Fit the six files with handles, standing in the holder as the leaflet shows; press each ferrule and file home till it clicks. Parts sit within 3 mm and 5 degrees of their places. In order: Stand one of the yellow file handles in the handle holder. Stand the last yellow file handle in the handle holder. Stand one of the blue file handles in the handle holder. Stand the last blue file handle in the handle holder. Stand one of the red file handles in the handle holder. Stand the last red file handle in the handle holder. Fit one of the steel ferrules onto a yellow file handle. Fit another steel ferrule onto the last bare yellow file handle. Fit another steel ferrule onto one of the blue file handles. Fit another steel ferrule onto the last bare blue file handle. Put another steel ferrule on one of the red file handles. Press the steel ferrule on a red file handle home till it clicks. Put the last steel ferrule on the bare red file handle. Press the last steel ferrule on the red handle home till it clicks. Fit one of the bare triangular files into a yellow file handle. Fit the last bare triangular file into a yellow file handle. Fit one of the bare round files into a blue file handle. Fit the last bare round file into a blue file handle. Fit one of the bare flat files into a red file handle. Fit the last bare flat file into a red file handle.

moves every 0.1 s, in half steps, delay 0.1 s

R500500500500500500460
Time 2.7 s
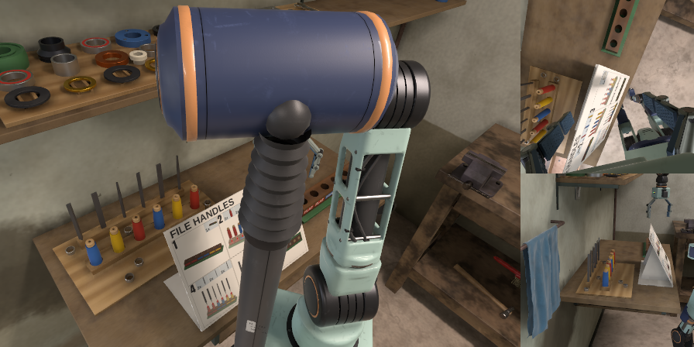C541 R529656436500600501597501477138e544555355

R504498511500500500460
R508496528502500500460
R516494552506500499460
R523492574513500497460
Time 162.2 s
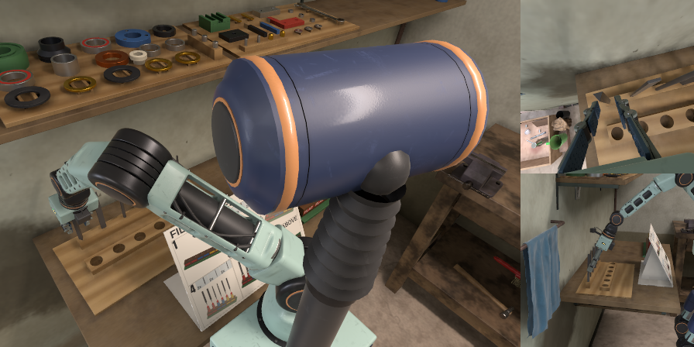C541 R386704417470590531572500569035e461588348

hold
R499500502
hold
hold
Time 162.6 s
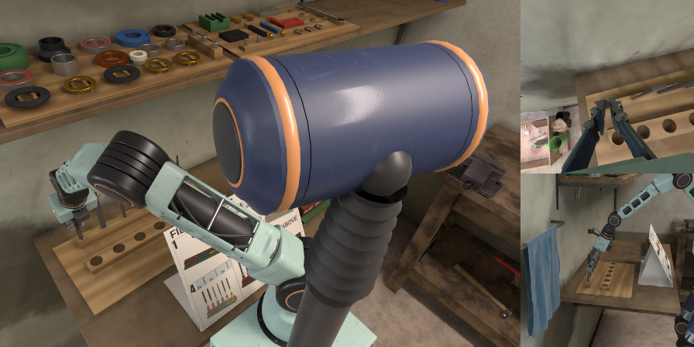C541 R385705419470590531572500569012e459590350

hold
R500478500
R501454498
R508434497
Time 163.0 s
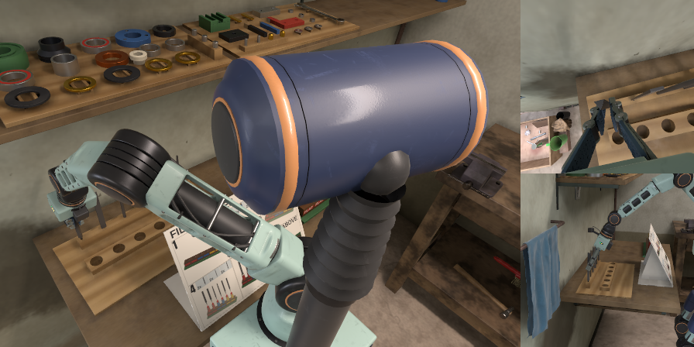C541 R385702419470590531572500569012e460589350

R519428495e530462476
R547438492
R576456491
R595470502
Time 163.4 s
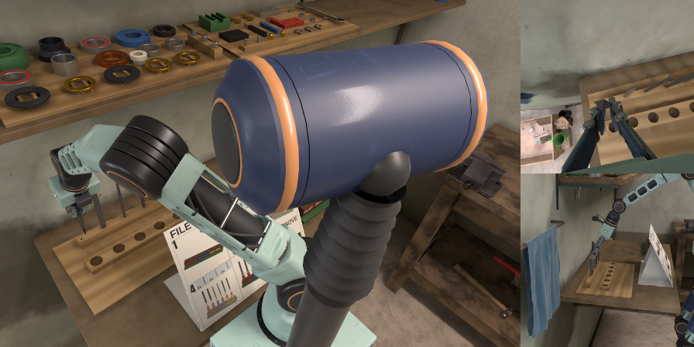C541 R392688417469590531572500569012e467580346

R600480515
R602486526
R600488532501498498500
R596490539
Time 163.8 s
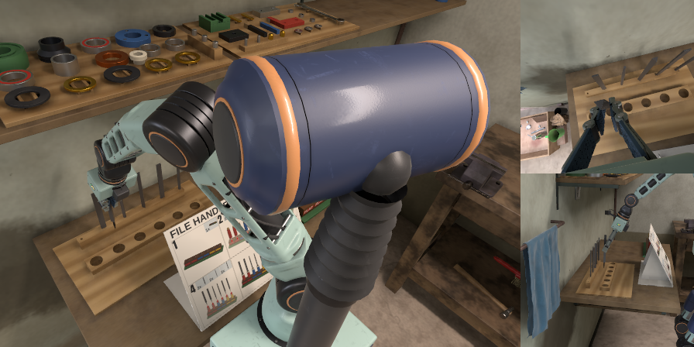C541 R415684421469590532572500570012e482568348

R592490544
R592490550498500499500
R591488552
R590488554498498499500
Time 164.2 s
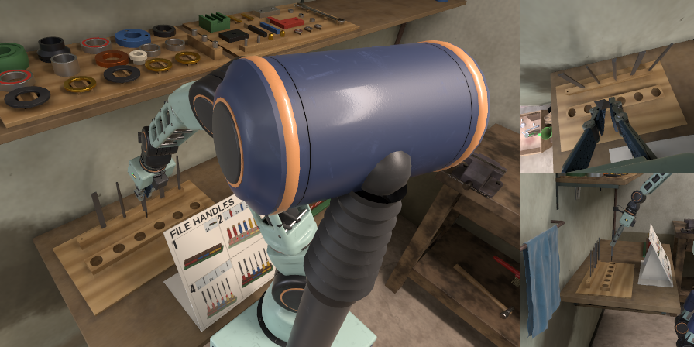C541 R435682432469590531571500570012e496561356

R590488554
R589488557500498500500
R587490557
R587490557e524498521
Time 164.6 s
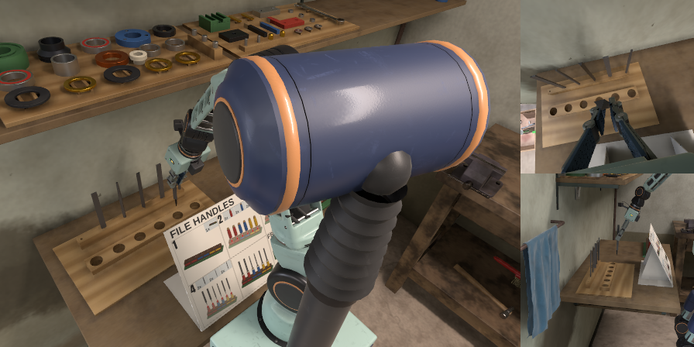C541 R455679444468590530570500571012e507558363

R587488557
R586488559501498498500
R587490561
R587490561
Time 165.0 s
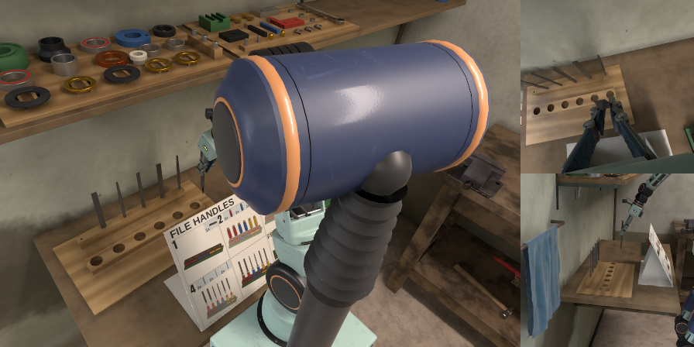C541 R475676457468590530569500572012e513558368

R586488559
R586488559502498501500
R588488559
R587486561
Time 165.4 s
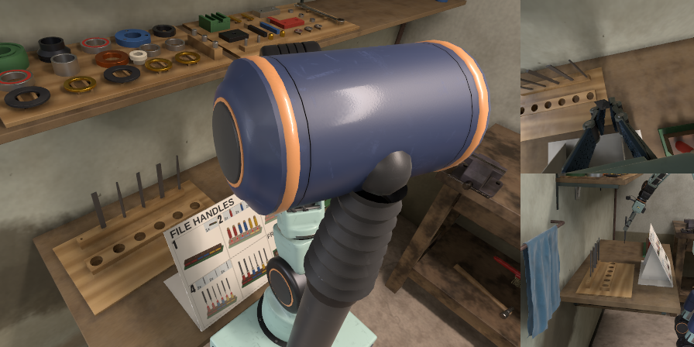C541 R494674471468590530569500573012e516560376

R586486559501500498500
R586488559
R586488559e515526552
R590488558502500501500e518530554
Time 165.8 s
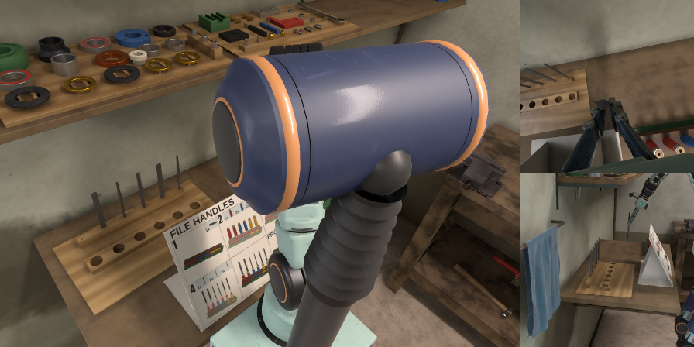C541 R513671484468590530568500573012e520564386

R589488557502498501500
R591486556
R589488556
R587490555
